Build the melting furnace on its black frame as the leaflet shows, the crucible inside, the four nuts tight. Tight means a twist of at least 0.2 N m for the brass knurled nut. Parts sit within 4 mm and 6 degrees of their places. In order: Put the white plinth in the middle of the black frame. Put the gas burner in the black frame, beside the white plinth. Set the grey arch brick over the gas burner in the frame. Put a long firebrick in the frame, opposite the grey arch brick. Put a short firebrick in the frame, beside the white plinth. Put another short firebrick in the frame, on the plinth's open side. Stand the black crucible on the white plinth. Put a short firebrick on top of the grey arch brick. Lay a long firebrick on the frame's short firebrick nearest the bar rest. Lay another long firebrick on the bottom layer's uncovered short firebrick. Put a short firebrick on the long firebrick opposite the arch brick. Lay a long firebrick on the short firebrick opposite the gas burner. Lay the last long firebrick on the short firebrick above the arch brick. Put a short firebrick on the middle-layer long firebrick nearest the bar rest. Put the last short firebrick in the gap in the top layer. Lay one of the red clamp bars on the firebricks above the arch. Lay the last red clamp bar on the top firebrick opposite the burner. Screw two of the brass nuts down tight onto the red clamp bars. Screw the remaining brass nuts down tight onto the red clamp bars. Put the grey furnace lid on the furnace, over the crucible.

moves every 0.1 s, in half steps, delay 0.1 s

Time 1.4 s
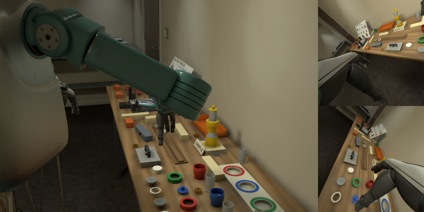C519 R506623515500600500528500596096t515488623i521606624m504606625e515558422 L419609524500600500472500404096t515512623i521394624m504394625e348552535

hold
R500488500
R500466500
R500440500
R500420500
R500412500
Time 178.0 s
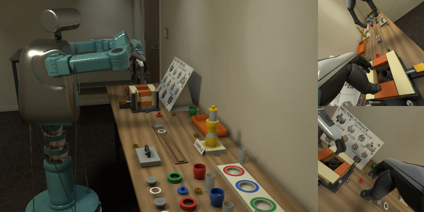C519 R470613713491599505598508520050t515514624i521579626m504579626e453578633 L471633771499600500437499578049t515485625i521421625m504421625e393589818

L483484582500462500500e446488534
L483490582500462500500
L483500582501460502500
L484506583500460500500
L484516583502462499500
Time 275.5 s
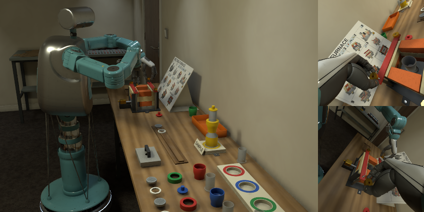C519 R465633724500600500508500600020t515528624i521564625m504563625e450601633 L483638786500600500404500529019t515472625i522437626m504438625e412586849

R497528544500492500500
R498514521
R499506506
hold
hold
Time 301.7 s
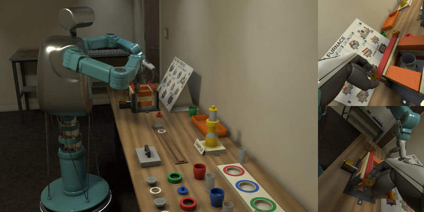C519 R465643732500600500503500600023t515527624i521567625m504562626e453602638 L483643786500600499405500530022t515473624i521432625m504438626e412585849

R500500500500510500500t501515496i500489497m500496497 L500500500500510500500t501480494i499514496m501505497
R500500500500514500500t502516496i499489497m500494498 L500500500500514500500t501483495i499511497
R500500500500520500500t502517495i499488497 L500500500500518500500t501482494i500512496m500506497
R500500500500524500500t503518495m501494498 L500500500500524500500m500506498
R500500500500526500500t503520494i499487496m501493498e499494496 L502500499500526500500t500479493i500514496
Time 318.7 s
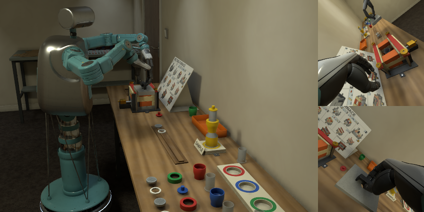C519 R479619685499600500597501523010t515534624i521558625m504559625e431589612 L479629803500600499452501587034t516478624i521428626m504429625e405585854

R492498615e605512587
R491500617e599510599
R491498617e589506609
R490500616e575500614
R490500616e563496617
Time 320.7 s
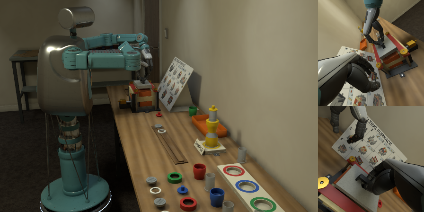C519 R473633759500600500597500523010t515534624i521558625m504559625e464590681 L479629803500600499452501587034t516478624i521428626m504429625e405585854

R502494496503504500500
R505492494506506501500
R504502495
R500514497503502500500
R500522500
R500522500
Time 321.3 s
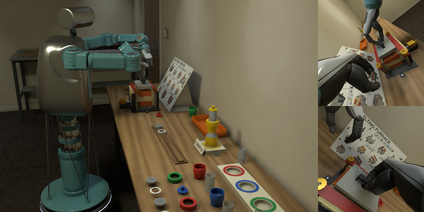C519 R474634758499600503598500520010t515534624i521558625m504559625e464592680 L479629803500600499452501587034t516478624i521428626m504429625e405585854

hold
R500502500
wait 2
R500500500t501507497i499495498m500498499
Rt499500500i500499500m500499500
Rt500499500i500501500m500501500
Rt500499500i500502500m500502500
Rt500498500i500502500m500503500
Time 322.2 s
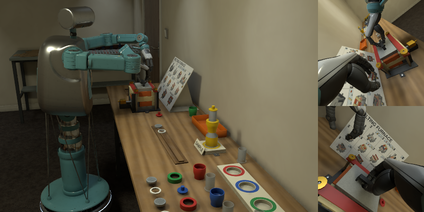C519 R474637758499600503598500520014t515532624i521560625m504561625e464593680 L479629803500600499452501587034t516478624i521428626m504429625e405585854

Rt500498500i500503500m500503500
Rt500497500i500503500m500503500
Ri500503500m500503500
hold
Ri500502500
R500490500 L487496502
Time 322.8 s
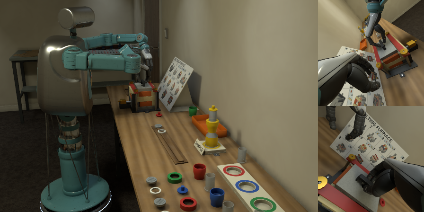C519 R474637758499600503598500520021t514529624i521564625m504565625e464593680 L479629803500600499452501587034t516478624i521428626m504429625e405585854

R500470500t501500500 L467492506
R495446494 L441486511e452490530
R483430480 L418480513e431486538
R475420466e501448477 L402476514e415490539
R467418455e497424465 L393474516e405494536
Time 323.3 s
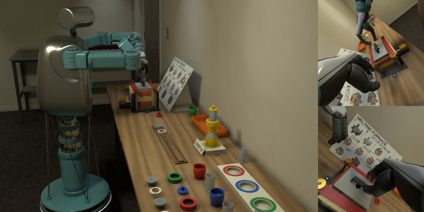C519 R471623754500600503598500520021t515529624i521565625m504565625e464585677 L462625805500600499451501587034t516478624i521428626m504429625e391582862

R462420448e489402454 L391476517
R461420447e479394451 L391474517
R462424448e476418453 L396474516
R466432453e473432460 L405478515
R472444461e474444464 L419480511
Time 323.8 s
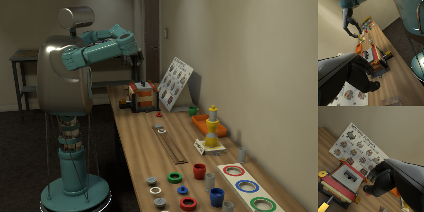C519 R461602741500600503598499520021t515529624i521565625m504565625e460562665 L435618809500600499451501587034t516478624i521428626m504429625e365583868

R479458471e480462475 L438486510
R488472484 L463490507
R495488494 L484496505
hold
hold
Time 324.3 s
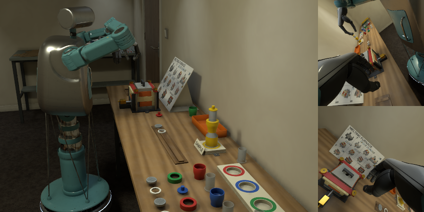C519 R458596737499600503598500520021t515529624i521565625m504565625e457557661 L426616811500600499452501587034t516478624i521428626m504429625e356584868

R500500500
hold
hold
hold
hold
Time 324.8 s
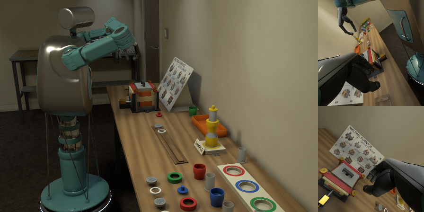C519 R458596737499600503598500520021t515529624i521565625m504565625e457557661 L426616811500600499452501587034t516478624i521428626m504429625e356584868

hold
hold
hold
hold
hold
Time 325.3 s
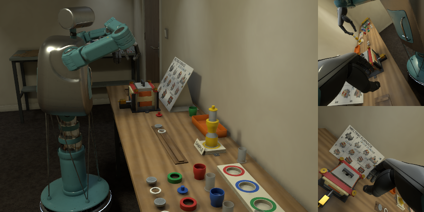C519 R458596737499600503598500520021t515529624i521565625m504565625e457557661 L426616811500600499452501587034t516478624i521428626m504429625e356584868

done
